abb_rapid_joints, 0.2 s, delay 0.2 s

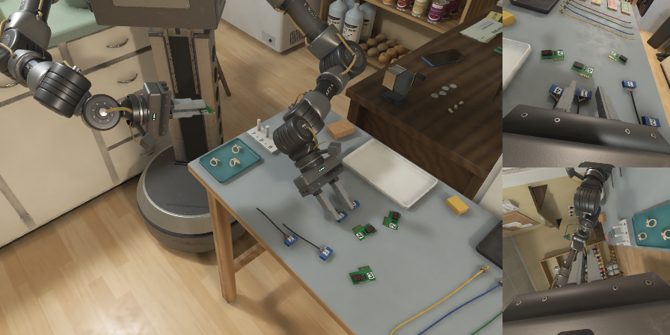R joints 71 -2 -66 62 -62 37 -53, 479 192 1023, -48 84 -25, 12 -22 -97, 6. L joints 22 49 -41 98 20 -77 -114, 588 529 827, 57 59 -57, 72 -70 0, 37. Torso joints 720. Camera 1165 385 1572, -68 -8 -73, -10 99 -1
T_ROB_R: MoveAbsJ [71.2,-1.9,-66.0,61.9,-61.5,36.8,-53.0], vmax, fine, tool0;
T_ROB_R: g_MoveTo 6.1;
T_ROB_L: MoveAbsJ [21.8,49.0,-40.6,98.3,20.4,-76.7,-113.9], vmax, fine, tool0;
T_ROB_L: g_MoveTo 37.0;
Set_torso [720.0];

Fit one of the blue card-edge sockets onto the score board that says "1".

T_ROB_R: g_MoveTo 0.0;
T_ROB_L: MoveAbsJ [21.3,47.9,-41.1,96.9,24.2,-75.3,-116.9], vmax, fine, tool0;
